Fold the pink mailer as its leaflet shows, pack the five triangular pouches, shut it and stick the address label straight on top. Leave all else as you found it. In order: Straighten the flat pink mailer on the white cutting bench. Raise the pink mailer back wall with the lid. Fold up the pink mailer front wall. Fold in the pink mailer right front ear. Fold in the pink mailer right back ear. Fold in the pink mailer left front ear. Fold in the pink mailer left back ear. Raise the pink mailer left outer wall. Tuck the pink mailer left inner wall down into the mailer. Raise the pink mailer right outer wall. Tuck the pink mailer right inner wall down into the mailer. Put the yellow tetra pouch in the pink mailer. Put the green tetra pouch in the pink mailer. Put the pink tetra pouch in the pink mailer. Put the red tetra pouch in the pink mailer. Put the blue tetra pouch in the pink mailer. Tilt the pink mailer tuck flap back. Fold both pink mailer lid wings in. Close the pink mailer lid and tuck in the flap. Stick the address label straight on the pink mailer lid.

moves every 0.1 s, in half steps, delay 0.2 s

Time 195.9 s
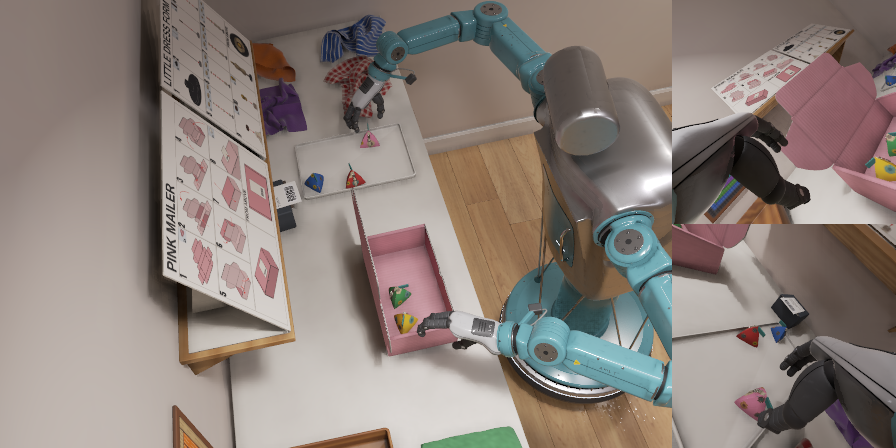C554 R486834583500600499414499448066t515506624i522587626m504587625e573790621 L521804399445582516579557477066t515493625i521413626m504413625e632783357

R500532496500498500500t500504500i499498500m500497500
R499564491t500506500i499496500m500495500
R500574496t500506500i500496500m500495500
R499566498500498500500t500505500i500496500m500495500
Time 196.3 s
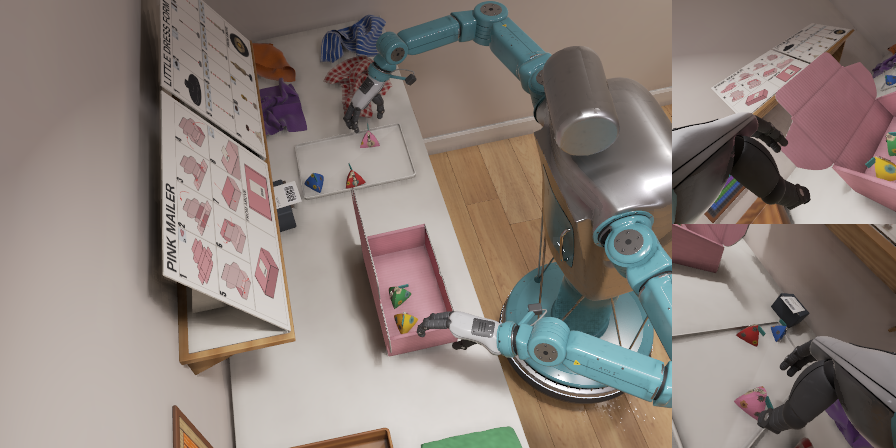C554 R486836582500600500415500448065t515507624i521587626m504587625e573791621 L521804399445582516579557477066t515493625i521413626m504413625e632783357

R500552500t500504500i500496500m500495500
R500538500t500504500i500495500m500495500
R500520500t500504500i500495500m500495500
Rt500504500i500495500m500495500
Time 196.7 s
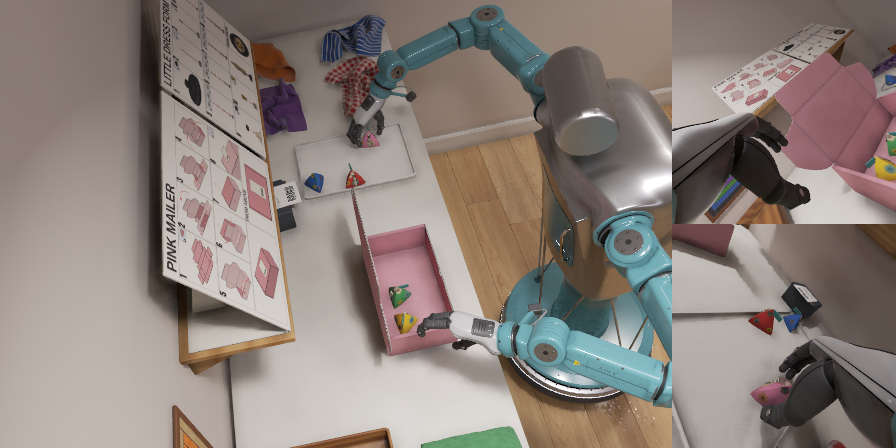C554 R486850582500600500415500447052t516514624i521582626m504580625e572794620 L521804399445582516579557477066t515493625i521413626m504413625e632783357

Rt499504500i500494500m500495500
Rt499504500i500494500m500495500
Rt500499500i500494500m500499500
Rt500502500i500498500m500499500
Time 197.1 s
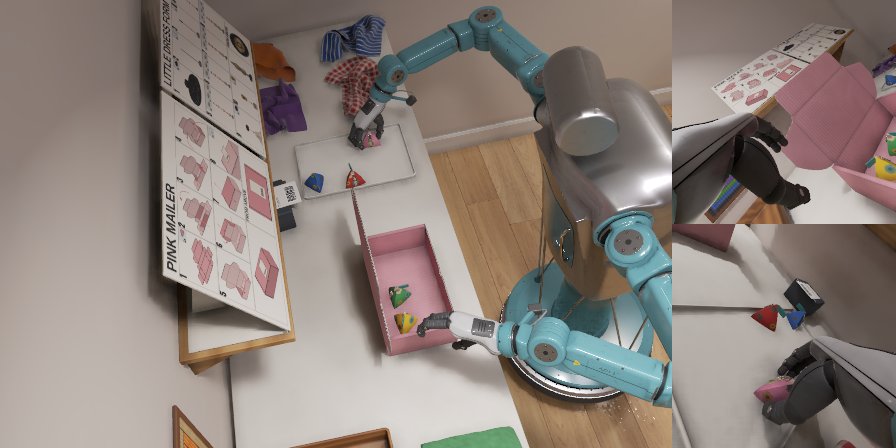C554 R486853582500600500415500447042t515517624i521575626m504574626e572794620 L521804399445582516579557477066t515493625i521413626m504413625e632783357

Rt501507499i500497499m500498499
Rt501506499i500499499m500499499
Rt500507499i500497499m500497499
hold
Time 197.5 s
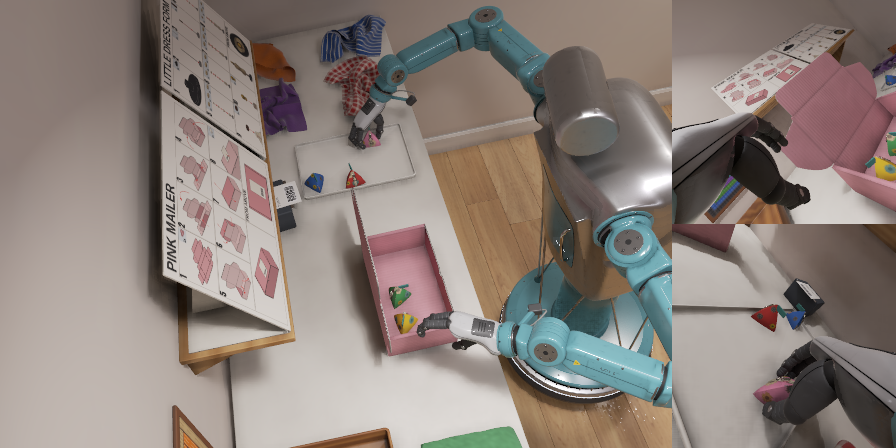C554 R486852582500600500415500447040t515518624i521572626m504573625e572794620 L521804399445582516579557477066t515493625i521413626m504413625e632783357

R500492500t500505500
R500482500
R500462500
R500444500
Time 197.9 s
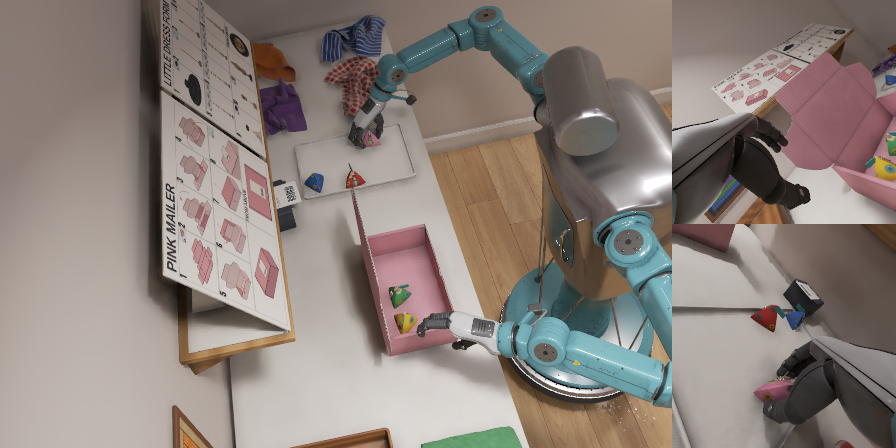C554 R486851582500600500415500447039t515519625i521572625m504573625e572794620 L521804399445582516579557477066t515493625i521413626m504413625e632783357

R500426500
R500418500t500505499
R502444499
Rt500506499
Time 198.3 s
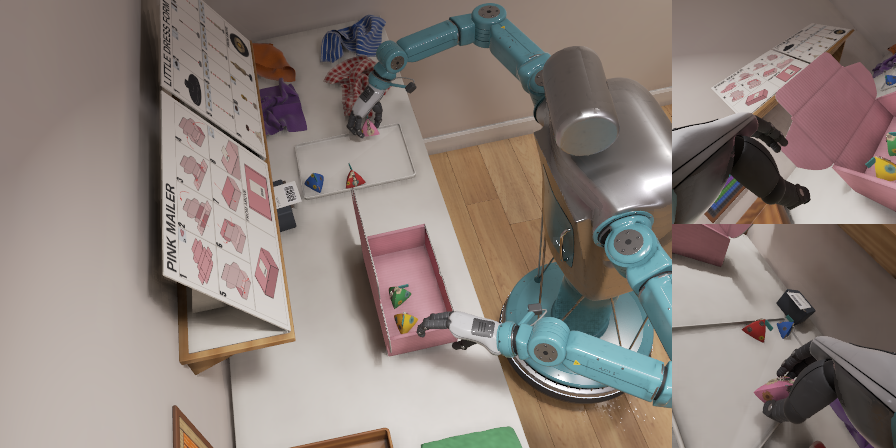C554 R486838582500600500415500447038t515519625i521572625m504573625e573792621 L521804399445582516579557477066t515493625i521413626m504413625e632783357

hold
hold
hold
R492494447500492500500t500506499i500496500m500496500
R484488391500482500500e441506472
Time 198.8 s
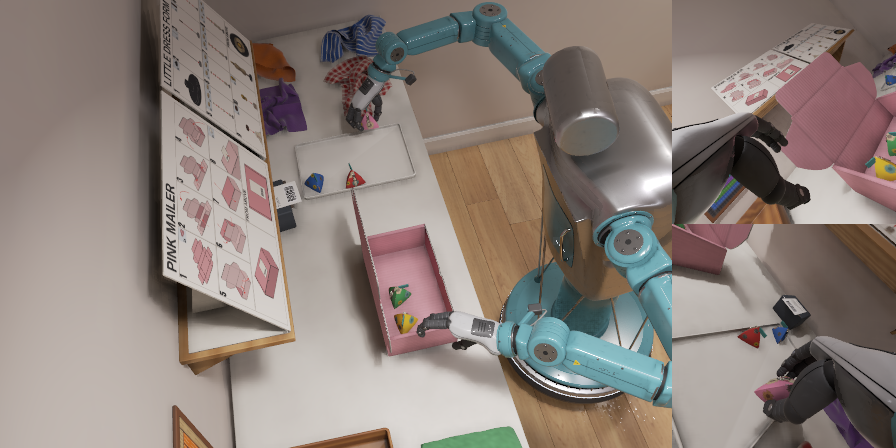C554 R486834582500600500415500447038t515520624i521572625m504573625e573791621 L521804399445582516579557477066t515493625i521413626m504413625e632783357

R482486364500478500500m500496499e425504461
R483486366500478500500t500506499
R485486369500480500500
R484486368500480500500t500507499i499497499
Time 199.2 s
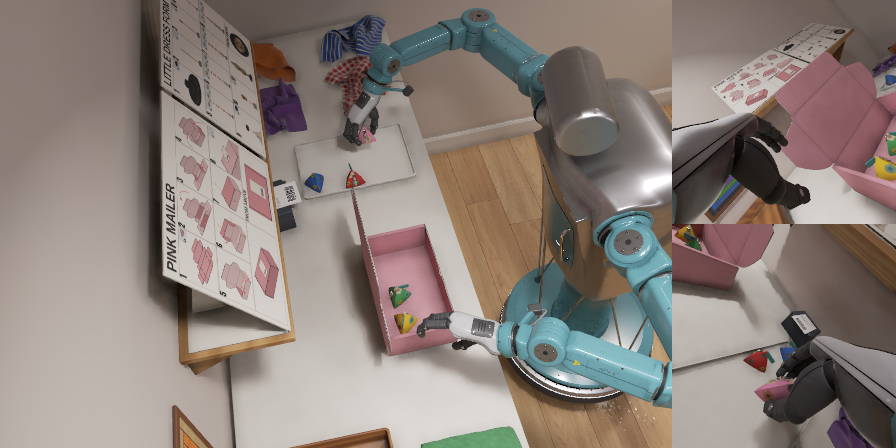C554 R483832563500600500421500439036t515520624i521571626m504572626e562792616 L521804399445582516579557477066t515493625i521413626m504413625e632783357

R484486368500478500500
R490486371498478501500e433496426
R526486387498478501500
R567488406500476500500
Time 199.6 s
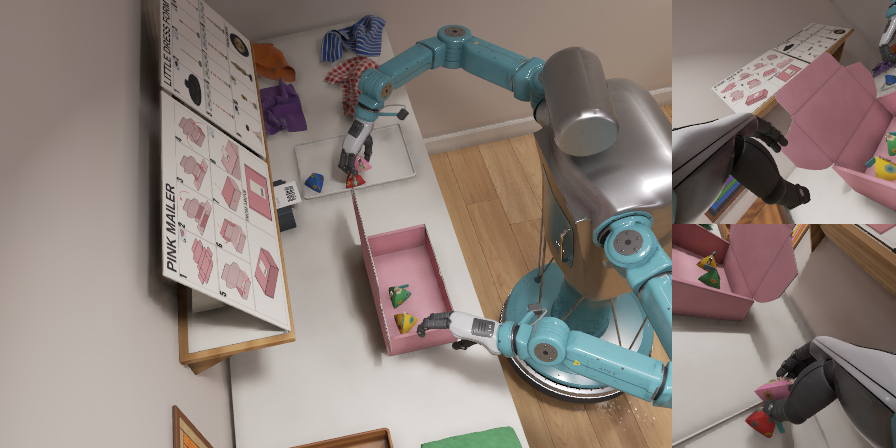C554 R480829535500600500432501427036t515520624i521570625m504571625e545794602 L521804399445582516579557477066t515493625i521413626m504413625e632783357

R595490422500476500500
R601490423498476501500
R578492412500478500500
R543496397500480500500e459492431
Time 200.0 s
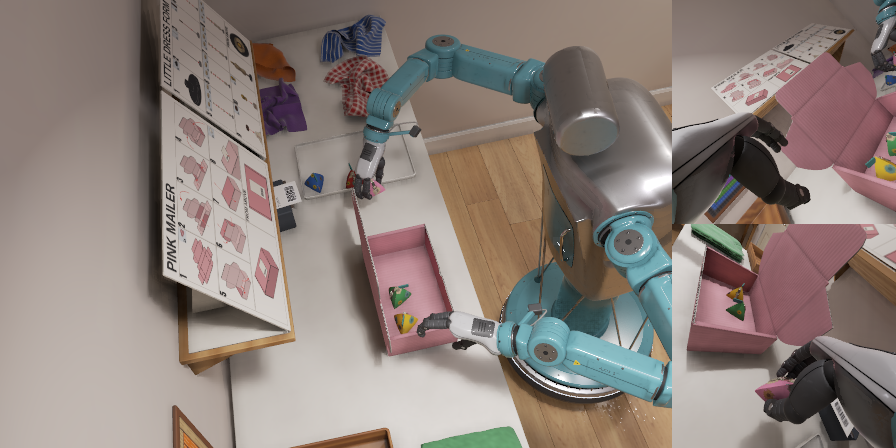C554 R491826514500600500445500416035t515521624i521570625m504571625e539793595 L521804399445582516579557477066t515493625i521413626m504413625e632783357

R508498381499482498500e451490406
R487498373499486498500
R479500368500486500500
R480508377498488501500
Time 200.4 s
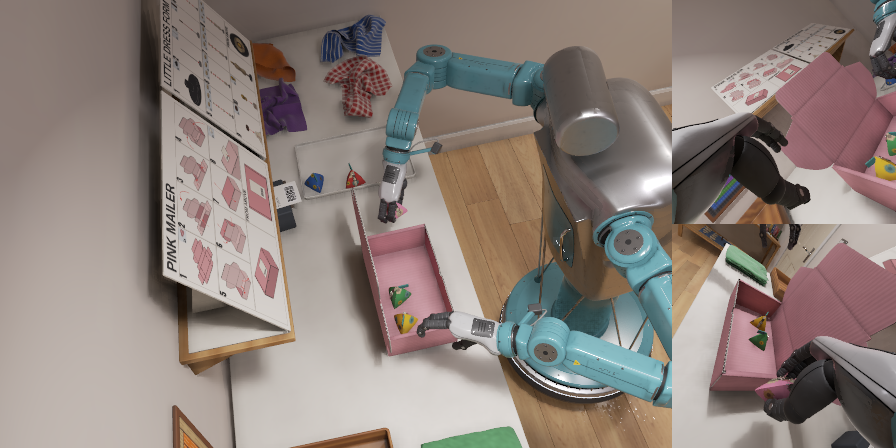C554 R501825492500600500458500409035t516521624i521570625m504571625e531791581 L521804399445582516579557477066t515493625i521413626m504413625e632783357

R486548422498492501500
R494588474e500542481
R496602500e506548506
R498592504e507546508
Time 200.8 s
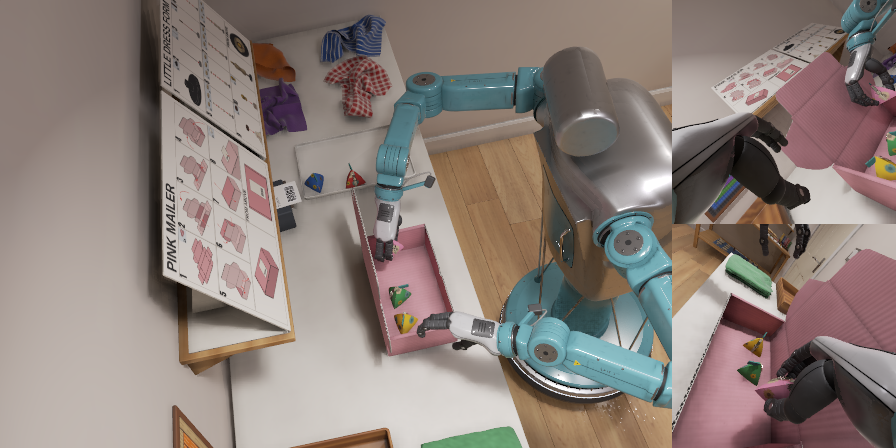C554 R497829468501600501466501406034t516521624i521570625m504571625e525793559 L521804398445582516579557477066t515493625i521413626m504413625e632783357

R498570501
R498550501
R500530500t499506499i500496500m501496499
R502516499
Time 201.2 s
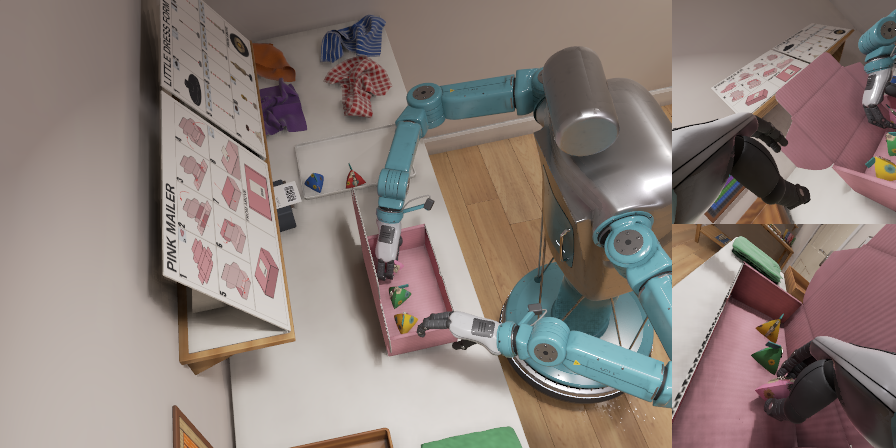C554 R497848468500600500466500406034t516521624i521570625m504571625e526802559 L521804399445582516579557477066t515493625i521413626m504413625e632783357

R500504500
hold
hold
R500500500
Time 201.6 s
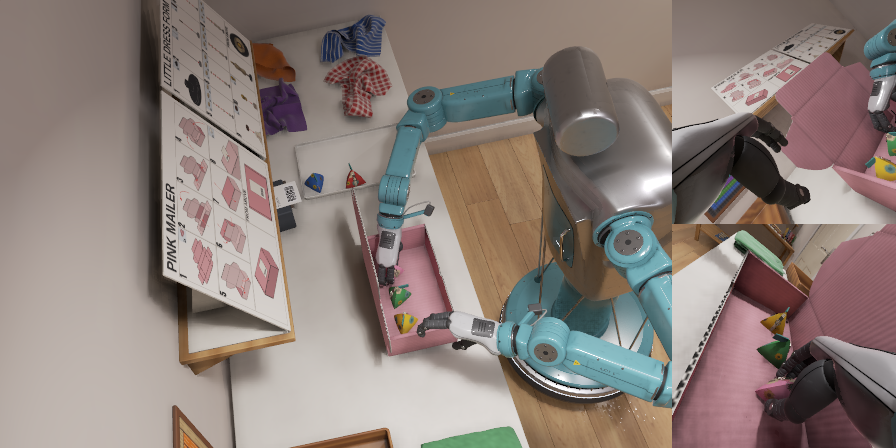C554 R497852468500600500466500406034t515522624i521569626m505571625e527805559 L521804399445582516579557477066t515493625i521413626m504413625e632783357

hold
Rt500503500i500499500m500498500
Rt501500500i500501500m500501500
Rt500499500
Rt500498500i500502500m500502500
Rt500498500i500502500m500502500
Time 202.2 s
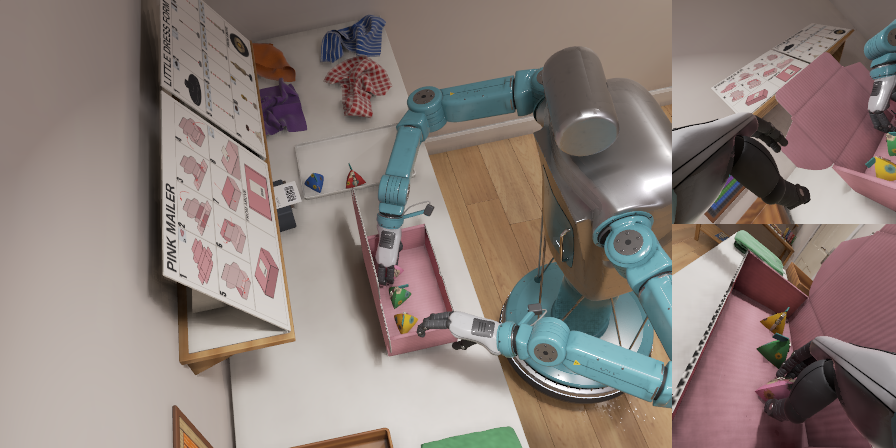C554 R497852468500600500466500406035t515521624i521570626m505571625e527805559 L521804399445582516579557477066t515493625i521413626m504413625e632783357

Rt500497500i500503500m500503500
Rt500492500i500512500m500509500
Rt500487500i500515500m500513500
Rt500490500m500511500
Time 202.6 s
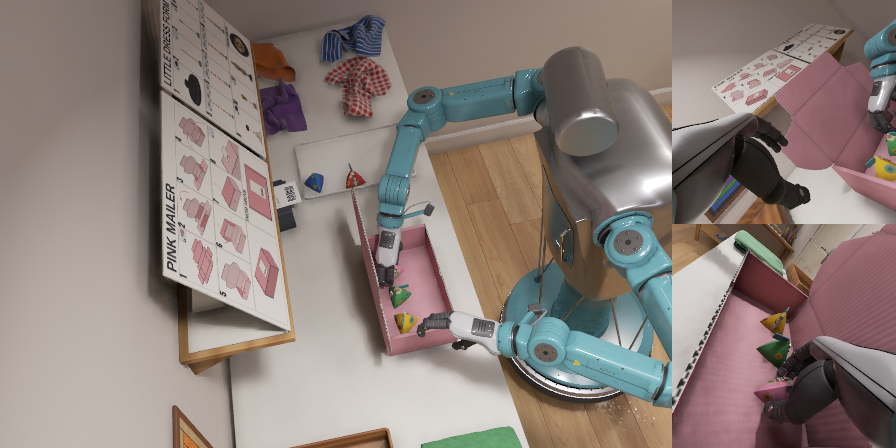C554 R497852468500600500466500406041t515518624i521573626m505574625e527805559 L521804399445582516579557477066t515493625i521413626m504413625e632783357

hold
hold
hold
R500498500
